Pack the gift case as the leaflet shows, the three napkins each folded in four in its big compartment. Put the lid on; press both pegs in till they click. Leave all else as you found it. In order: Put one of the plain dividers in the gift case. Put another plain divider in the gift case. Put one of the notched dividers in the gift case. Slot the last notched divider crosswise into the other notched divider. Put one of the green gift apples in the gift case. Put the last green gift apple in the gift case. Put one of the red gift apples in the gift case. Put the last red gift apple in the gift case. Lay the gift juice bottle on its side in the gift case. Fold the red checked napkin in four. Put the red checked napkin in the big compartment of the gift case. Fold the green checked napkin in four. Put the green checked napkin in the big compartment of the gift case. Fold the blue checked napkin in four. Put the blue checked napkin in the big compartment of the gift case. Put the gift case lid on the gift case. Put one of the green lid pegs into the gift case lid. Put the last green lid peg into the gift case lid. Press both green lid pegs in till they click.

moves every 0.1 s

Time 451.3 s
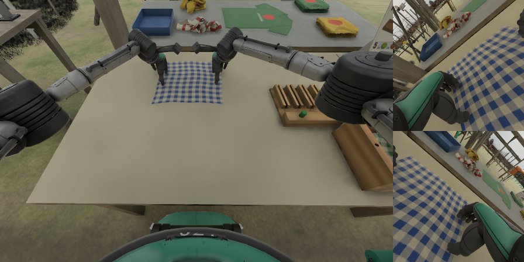C557 R522609395500600499500501600065t515507624i521587625m504587625r487587621l472589609e568544300 L463608396501600500500500400064t515492625i521413626m504414626r488413622l472411609e422554296 E500549

R501502500
L500501500
hold
hold
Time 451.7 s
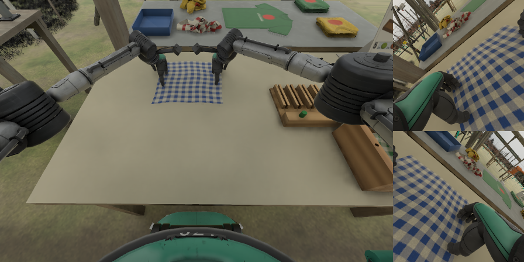C557 R523610395500600499500501600065t515507624i521587625m504587625r487587621l472589609e568544300 L463609396501600500500500400064t515492625i521413626m504414626r488413622l472411609e422555296 E500549

hold
hold
hold
L500498499
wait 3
R500500499
L501501500
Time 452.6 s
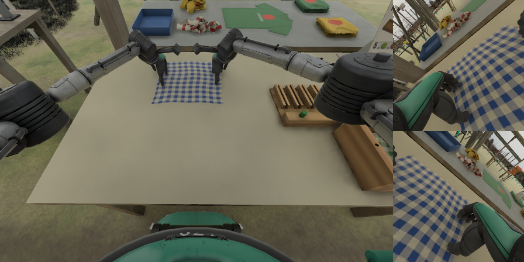C557 R523610395500600499500501600065t515507624i521587625m504587625r487587621l472589609e568544300 L463608395501600500500500400064t515492625i521414626m504414626r488413622l472411609e422555296 E500549

R500501499
R500502500 L500502499
R500503500 L499502499
L499503499
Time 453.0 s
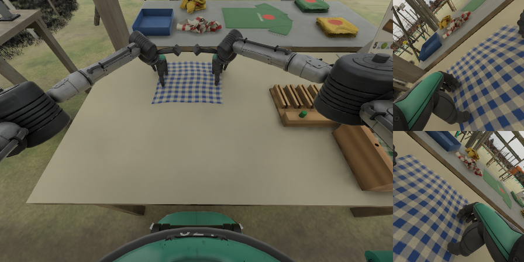C557 R523611395500600499500501600065t515507624i521587625m504587625r487587621l472589609e567545300 L463609395501600500500500400064t515492625i521413626m504414626r488413622l472411609e422555296 E500549

R500501500 L500502500
R500502500 L501502500
L500502500
R500502500 L500503500
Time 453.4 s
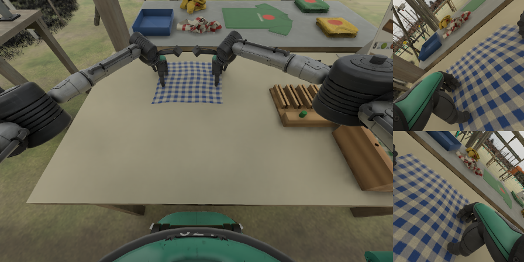C557 R523611395500600499500501600065t515507624i521587625m504587625r487587621l472589609e567545300 L463609396500600501500501400063t515492625i521413626m504414625r488413622l472411609e423555296 E500549

R500502500 L500503500499500500500
L500502499m500499500
Rm501500500
hold
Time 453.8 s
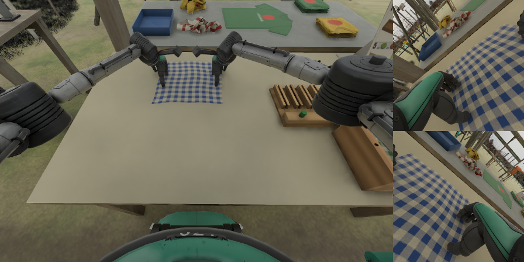C557 R523612395500600500500500600065t515507624i521587625m504586625r487587621l472589609e567545301 L463610396500600500500500400064t515493625i521413626m504413625r488413622l472411609e423555296 E500549

hold
R500502500500500501500t500506500i500495500m500495500r500495500l500494500 Lt500497500i500504500m500505501r500505500l500503500
hold
Rt500506500i500495500m500495500r500495500l500495500 L500503500i500504500r500505500l500503500
R500502500t500505500i500495500m500495500r500495500l500495500 Lt500497500i500505500m500505500r500505500l500503500
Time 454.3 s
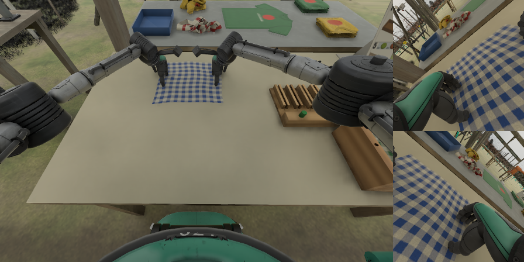C557 R523611395500600500500500600056t515511624i521582625m504582625r487582621l472583609e567545301 L463609396500600501500501400058t515490625i521417626m504417625r488418622l472415610e423555296 E500549

Rt500505500i500495500m500495500r500495500l500495500 Lt500497500i500505500m500505500r500505500l500504500
Ri500495500m500495500r500495500l500495500 Lt500497500i500505500m500505500r500505500
R500502500t500505500i500495500m500495500r500495500l500495500 L499502499t500496500i500505500m500505500r500505500l500503500
Ri500495500m500495500r500495500l500495500 Li500506500m500505500r500505500l500503500
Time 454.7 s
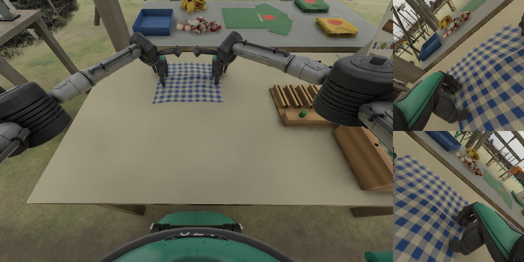C557 R522611395499600500500500600047t514514624i521575625m504576625r487575621l472576609e567545301 L463610396500600500500500400049t515487625i521423626m504422625r488424622l472419610e423555296 E500549

Rt501505500i500495500m500496500r500495500l500495500 L499503500t500496500i500506500m500505500r500505500l500503500
Rt501505500i500495500m500496500r500495500l500495500 Lt500495500i500506500m500505500r500505500l500503500
Rt501505500i500495500m500496500r500496500l500495500 Lt500495500i500506500m500505500r500505500l500503500
Rt500505500i500495500m500496500r500495500l501495500 Lt500495500i500506500m500505500r500505500l500503500
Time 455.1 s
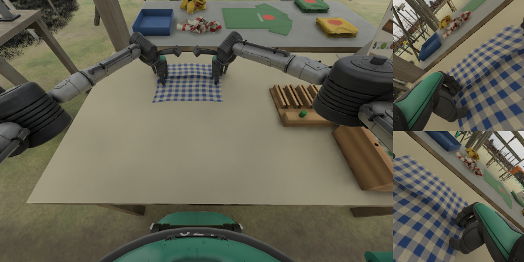C557 R522611395499600500500500600037t515518624i521569625m504571625r488569621l472570609e567545301 L463609396501600500500500400038t515482625i521429626m504428625r488431622l472423610e423555296 E500549

Rt500505500i500495500m500496500r500496500l501495500 Lt500494500i500506500m500505500r500505500l500504500
Rt500505500i500495500m500496500r500496500l500495500 L500502499t500494499i500506499m500505500r500505500
Rt500505500i500495500m500496500r500496500l500495500 Lt500494499i500507499m500505500r500505500l500504500
Rt500505500i500494500m500496500r500496500l500495500 L499502500t500494500m500505500r500506500l500504500
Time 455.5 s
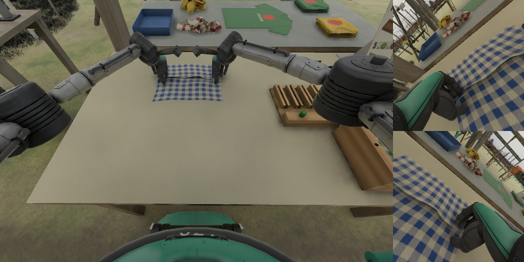C557 R522611395499600500500500600028t515522624i521563626m504566625r488564621l472563609e567545301 L463610395501600500500500400024t515475624i521437625m504435625r488437622l472428610e423555296 E500549

Rt500506500i500494500m500496500r500496500l500495500 L499502500i500504500m500504500r500506500l500505500
Rt500506500i500494500m500496500r500495500l500495500 Lt500496500i500503500m500504500r500506500l500506500
Rt500506500i500494500m500496500r500495500l500495500 Lt500494499i500504500m500504500r500506500l501506500
Rt500506500i500493499m500496500r500495500l500495500 Li500504500m500504500r500506500l501506500
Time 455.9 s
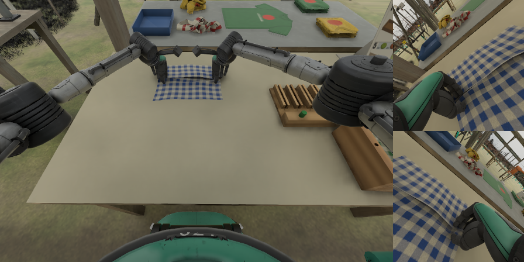C557 R522611395499600500500500600016t515528625i521556626m504561625r487558621l472557609e567545301 L463610395501600500500500400014t515470624i521441625m504440625r488445622l472435610e423555296 E500549

Rt500506500i500493499m500496500r500495500l500495500 Lt500495500i500504500m500504500r500506500l500506500
R501502500t500506500i500494499m500496500r500495500l500494500 Li500504500m500504500r500506500l500506500
Rt500507500i500496499m500495500r500495500 L500503500t500497500i500504500m500504500l500506500
Rt500507500i500496499m500495500r500495500 Lt500495500i500504500m500504500l500506499
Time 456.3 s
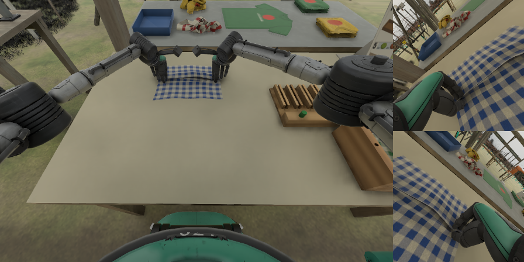C557 R522611395499600500500500600005t515533625i521550625m504556625r487552622l472550609e568545301 L463610395501600500500500400005t515466624i521446625m504445625r488452622l472442610e423555296 E500549

Rt500508499m500495500r500495500 Lt500495500i500504500m500504500l500506499
R500502501t500504499m500495500 L499502501t500494500i500505499m500504500l500506500
Ri499499500m500494500 L499503501t500493500i500505499m500505500l500505500
Rt500507498i499498499m500499499 Lt500496499i500504499m500503500
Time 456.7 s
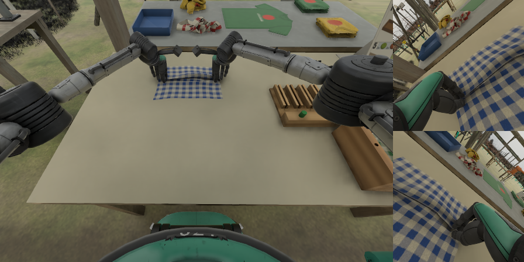C557 R522611395499600500500500600001t515534625i522550625m504550626r487547622l472549609e567545301 L463609396501600500500500400000t515465626i521449626m504450626r488452622l472450609e423555296 E500549

Rt501514496i499495498m500499498 L499503500t501488497i499506498m500503499
Rt502520494i499492497m500497498 Lt502481493i499510496m500505497
Rt503524492i499490496m500496498 L499502500t502476491i499511495m501506497
hold
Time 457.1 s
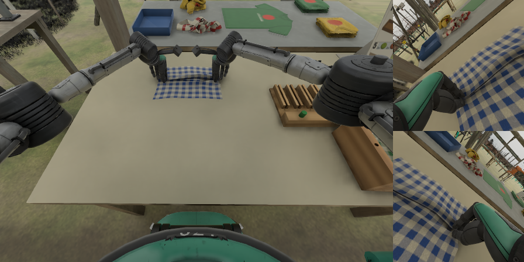C557 R522611395499600500500500600000t515536625i522550626m504550625r487547622l472549609e567545301 L463609396501600500500500400000t515464626i522451625m504451626r488452622l472451609e423555296 E500549

hold
Rt502522492
L499503500
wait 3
L499501500
R501500500 L499500500
R501497500 L500497500
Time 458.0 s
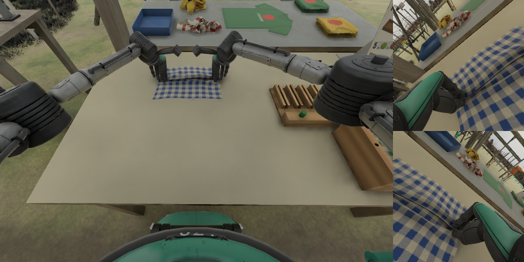C557 R522611395499600500500500600000t515537625i522551626m504550625r487547622l472549609e568545300 L463609395501600500500500400000t515464626i523451625m505451626r488452622l472451609e423555296 E500549

R501493500500500499500 L500493500
R501488500 L500488500
R500484500m501495497 L500485500500501501500
R500482500 L500482500
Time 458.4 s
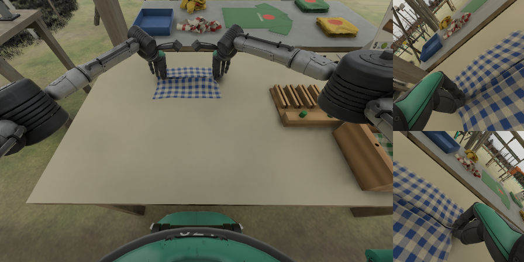C557 R522606395500600500500500600000t515538625i522551626m504551625r487547622l472549609e569543300 L463605395500600500500500400000t515464625i523451625m505451626r488452622l472451609e422554296 E500549

R500480500 L501480500
R501477500 L501477500
R500475500 L500475500
R500475499m500495498 L500474500
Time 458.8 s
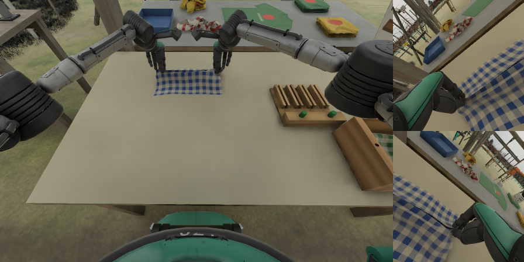C557 R522597395500600500500500600000t515538625i522551626m505551625r487547622l472549609e570540300 L463595395500600500499500400000t515464625i523451625m505451626r488452622l472451609e421551296 E500549

R500475499 L500475499
R500475499e501486502 L500475500
R500475500 L500475500
R500475500 L500476499
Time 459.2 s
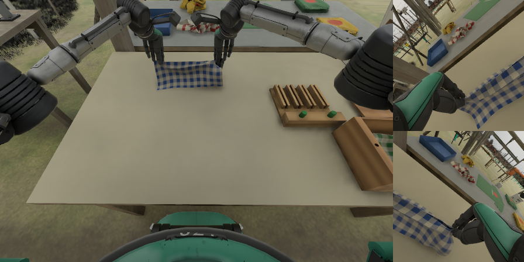C557 R522587395500600500500500600000t515538625i522551626m504551626r487547622l472549609e571535301 L463586395500600500499500400000t515464625i523452625m505451626r488452622l472451609e421547297 E500549

R500477498499500500500 L500476498
R500479493498500499500 L500479493499500500500e494489500
R500481488497500500500 L500481488498500500500
R501485481496500500500 L500486480496500500500
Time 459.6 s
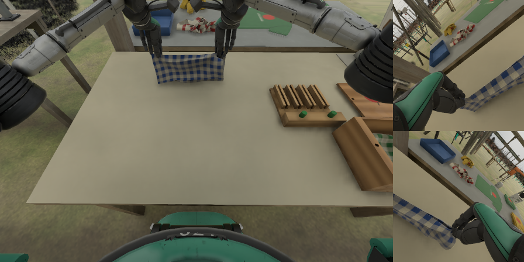C557 R522579392500600497500503600000t515538625i522551626m504551626r487547622l472549609e573531300 L463578392500600498499498400000t515464625i523452625m505451626r488452622l472451609e419543297 E500549

R501489475496500500500 L500489475495500500500
R501491471495500500500 L500491471494500500500
R501492470494500500500 L501492470494500500500
R501492469493500500500e516492494 L501492470494500500500
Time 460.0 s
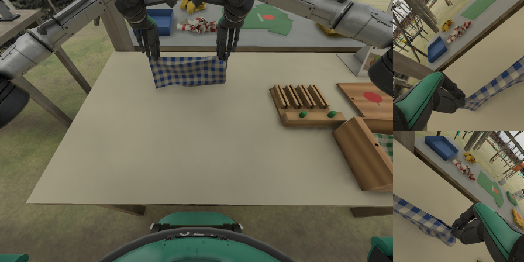C557 R523576380500600491500509600000t515538625i522550626m504551626r487547622l472549609e580530298 L464574380500600491499491400000t515464625i523452625m505451626r488453622l472451609e413543295 E500549

R501493469494500500500 L501493470494500500500
R501492469494500500500 L500492469494500500500
R501492470494500500500 L501492469493500500500
R501492470493500500500 L501493469493500500500e490497494
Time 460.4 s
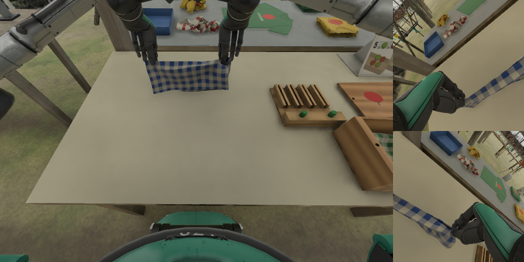C557 R523572368500599483501517599000t515538625i522550626m504551626r487547622l472549609e586527295 L464571368500599483500483401000t515464625i523452625m505451626r488453622l472451609e408543292 E500549

R501493470493500500500 L501493469493500500500e490495494
R501493470494500500500 L500493470494500500500
R501493470494500500500 L500493470494500500500
R501494471494500499500 L501495472494500500500
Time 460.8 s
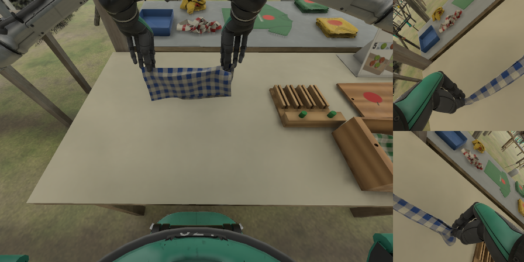C557 R523570356500597475501525597000t515538625i522551626m504551626r487547622l472549609e591526293 L464569356500597476500476403000t515464625i523452625m505451626r488453622l472451609e404542290 E500549

R501496474494500500500 L501496474494500500500
R501499477495500500500 L501499477495500500500
R501501479495500500500 L500500478495500500500
R501503480496500500500e506498496 L500502480496500500500
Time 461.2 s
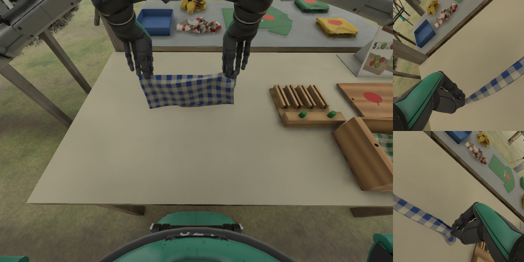C557 R524570346500595469501531595000t515538625i522551626m504551626r487547622l472549609e594526291 L464568346500595469500469405000t515464625i523451625m505451626r488453622l472451609e401542288 E500549

R500503481496500500500 L500503481496500500500
R500503481496500500500 L500503481496500500500
R500503481496500500500 L500503481496500500500
R501503481496500500500 L501503481496500500500
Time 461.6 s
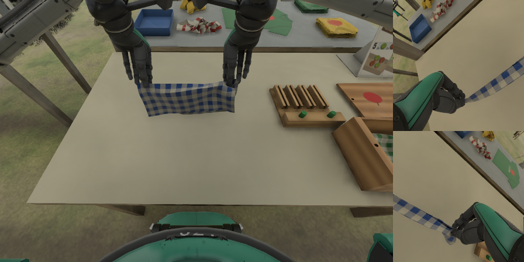C557 R523571338500593464501536593000t515538625i522551626m504551626r487547622l472549609e596526290 L465570338500594465500465406000t514464625i523451625m505451626r488453622l472451609e399543286 E500549

R501503481496499500500 L501503481496500500500
R501504483496500500500 L500504483496500500500
R500505487496500500500 L500505487496501500500
R500507493 L500506493
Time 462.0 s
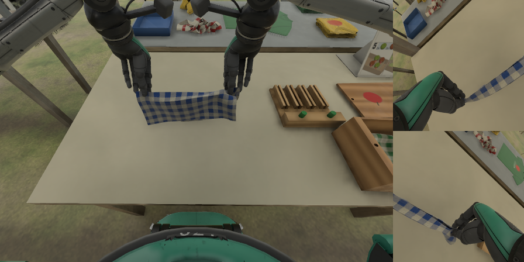C557 R524573332500591459501541591000t515538625i522551626m504551626r487547622l472549609e598527289 L465572332500592460499460408000t514464625i523451625m505451626r488453622l472451609e397545284 E500549

R500508498498500500500 L500508498498500500500
R500510504498500500500 L500510504498500500500
R500511508 L500511507
R500511510 L500511510499500500500
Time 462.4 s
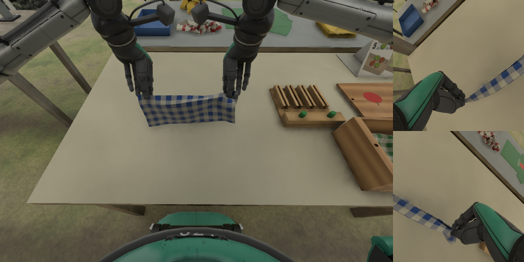C557 R524577334500590457501543590000t515538625i522551626m504551626r487547622l472549609e598529289 L465575334500591458499458409000t514464625i523451625m505451626r488453622l472451609e398546284 E500549

R500510510 L500510511
R501509511 L500509511
R501509511 L500508511
R500508512 L500508511e503499503
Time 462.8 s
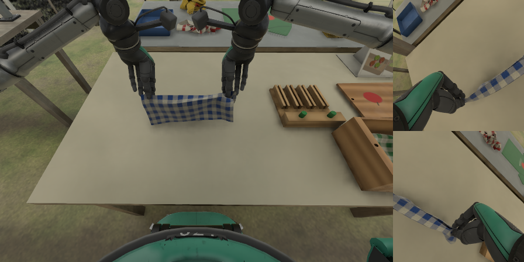C557 R524581338500590457501543590000t515538625i522551626m504551626r487547622l472549609e596531290 L465579338500590457500457410000t514464625i523451625m505451626r488453622l472451609e399547285 E500549

R500508512500500500500e494500504 L500508512
R500509512 L499509512
R501509512 L500509512
R500509511 L500509511
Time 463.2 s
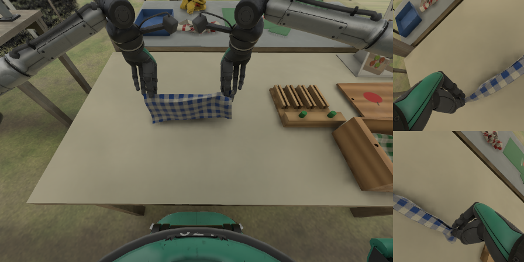C557 R524584343500590457501543590000t515538625i522551626m504551626r487547622l472549609e594531292 L465583343500590457500457410000t514464625i523451625m505451626r488453622l472451609e401547287 E500549

R500508511 L500509511
R500509511 L500509511
R500510511 L499510511
R500510511 L500509511
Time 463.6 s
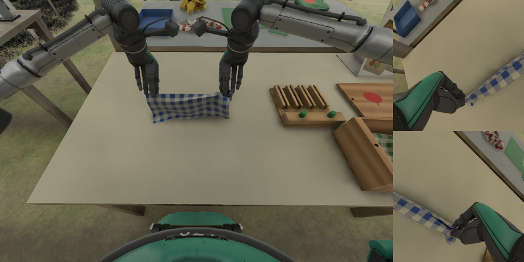C557 R524588347500590457500543590000t515538625i522551626m504551626r487547622l472549609e591533293 L465587348500590457500457410000t514464625i523451625m505451626r488453622l472451609e403549288 E500549

R501509511 L500509511
R501509511 L500509511
R500509510 L499510510
R500510510 L500510510
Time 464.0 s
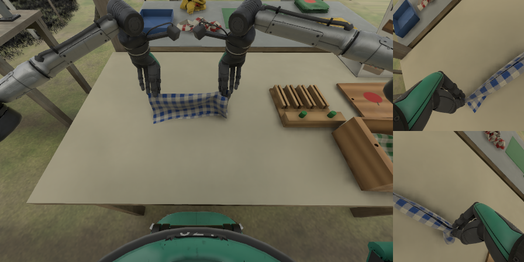C557 R524592352500590457501543590000t515538625i522551626m504551626r487547622l472549609e589535294 L465591352500590457500457410000t514464625i523451625m505451626r488453622l472451609e406550289 E500549

R500510511 L500510510
R500510510 L500510511
R500510510 L500510510
R500510510 L500510510
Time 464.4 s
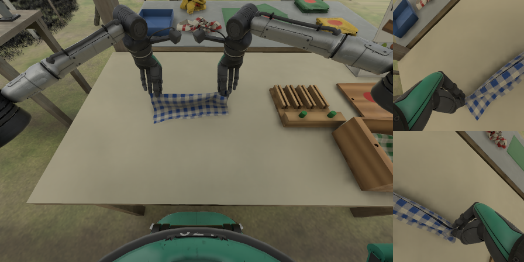C557 R524596356500590457501543590000t515538625i522551626m504551626r487547622l472549609e586537296 L465595356500590457500457410000t514464625i523451625m505451626r488453622l472451609e409551291 E500549

R500510510 L500510510
R500510510 L500510510
R501510510 L500510510
R500510510 L500510510
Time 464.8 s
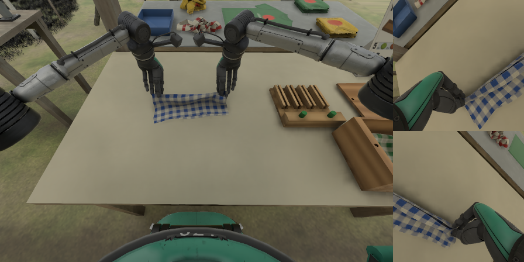C557 R524600360500590457501543590000t515538625i522551626m504551626r487547622l472549609e583539297 L465599360500590457500457410000t514464625i523451625m505451626r488453622l472451609e411552292 E500549

R500509509 L500509509
R500505506 L499505506
hold
L500499500
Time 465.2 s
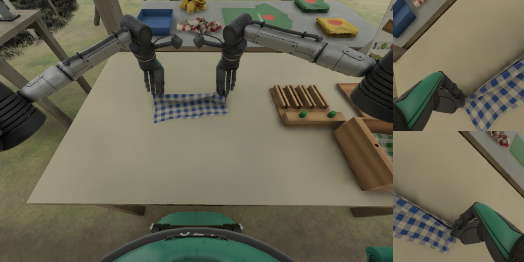C557 R524602362500590457501543590000t515538625i522551626m504551626r487547622l472549609e581540297 L465601363500590457500457410000t514464625i523451625m505451626r488453622l472451609e413552293 E500549

hold
hold
R500504503 L500503503
R500507506 L500507506
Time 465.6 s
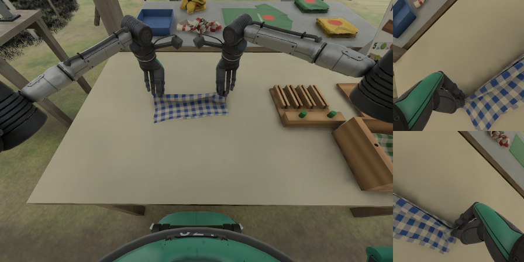C557 R524603363500590457501543590000t515538625i522551626m504551626r487547622l472549609e580540298 L465602363500591457500457409000t514464625i523451625m505451626r488453622l472451609e414553293 E500549

R500510508 L500509508
R500509508 L500509509
R500508507e492500503 L500508508
R501506506 L500507506
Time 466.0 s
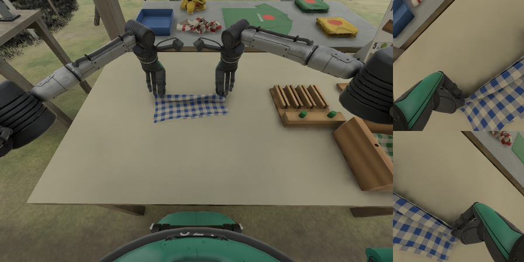C557 R524607366500590457500543590000t515538625i522551626m504551626r487547622l472549609e577541298 L465605367500590457500457410000t514464625i523451625m505451626r488453622l472451609e417553294 E500549

R500504505 L500504504
R500503503 L500503502
hold
hold
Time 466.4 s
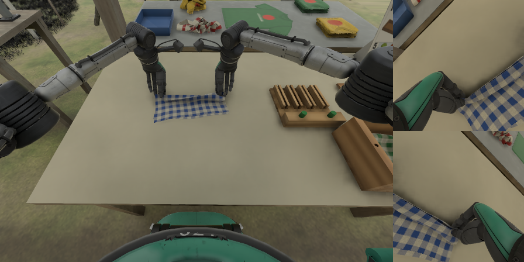C557 R524608367500590457501543590000t515538625i522551626m504551626r487547622l472549609e576541299 L465607368500590457500457410000t514464625i523451625m505451626r488453622l472451609e418554294 E500549

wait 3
Rt502516495i498491497m500496498r500502500l500501500 Lt502481494i498507498m499504498r500499500l500498500
Rt501505498i498501499m500503499r500508500l500507500 L500499500501500500500t501492497i499497500m499496499r500493500l500493500
R500499500501500500500t501503499i499502499r500507500l500506500 Lt501495499i499497500r500494500l500494500
Rt501496500i499509500m500508500r500510500l500511500 L500499500501500500500t500503499i499492499m500492499r500490500l500492500
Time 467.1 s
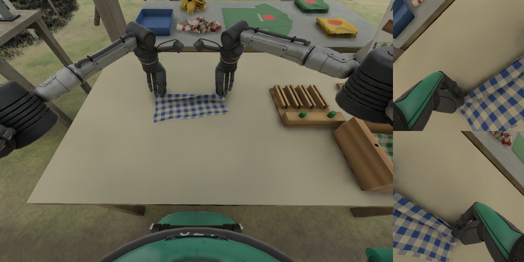C557 R524608367500591458501542591000t514537625i521551626m504554625r487553621l472554609e576541299 L465606368500591458500458409000t515461625i522447626m504447625r488447622l472446609e418554294 E500549

R500499499502500500500t501500499i500507499m500503500r500503500l500504500 L500499499501500500500t500502500i499496499m500496500r500496500l500496500
R501499499t501495499i500513499m500506500r500506500l500507500 L500499499502500500500t500507499i499491499m500493500r500493500l500492500
R501499499502500500500t500499500i500503500m500501500r500502500l501501500 Lt500503500i500497500m500497500r500497500l501496500
Rt500494500i500505500m500506500r500507500l501506500 L500499500502500500500t500507500i500493500m500493500r500492500l500492500
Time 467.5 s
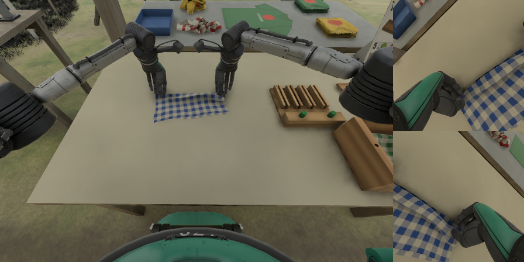C557 R524608367500592460501540592011t515534624i521562625m504560625r487559621l472562609e577541298 L465606368500592460500460408011t515466624i521439625m504440625r488440622l472438609e417554294 E500549

R499499500502500500500i500501500m500504500r500504500 L500499500t500504501i500497501m500497501r500496500l500496500
R500498500t500491500i500508500m500509500r500509500l500509500 L500499500502500500500t500508500i500492500m500492500r500492500l500492500
R501498500502500500500t500497500i500502500m500502500r500502500l500503500 L499498499t500503500i500498500m500498500r500498500l500497500
R503498500502500500500t500494500i500506500m500506500r500506500l500506500 L498498499502500500500t500507500i500494500m500494500r500494500l500493500
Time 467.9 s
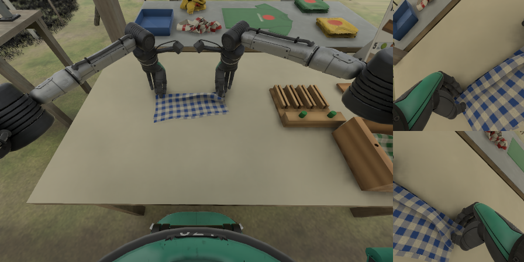C557 R524607367500592462501538592024t515527624i521566625m504567625r487567621l473569609e578541298 L465606368500593462500462407025t515473624i521433625m504433625r488433622l472431609e416554293 E500549

R505497500503500500500t500498500i500502500m500502500r500502500l500502500 L496497500503500500500t500502500i500498500m500498500r500498500l500498500
R508496501504500500500t500493500i500507500m500506500r500507500l500506500 L494497501504500500500t500506500i500494500m500494500r500494500l500495500
R510495501505499500500t500497500i500502500m500502500r500502500l500502500 L491496501504500500500t501502500i500498500m500498500r500498500l500499500
R511495502506499500500t500495500i500505500m500505500r500505500l500505500 L489495502505500500500t501505500i500496500m500496500r500496500l500496500e487496495
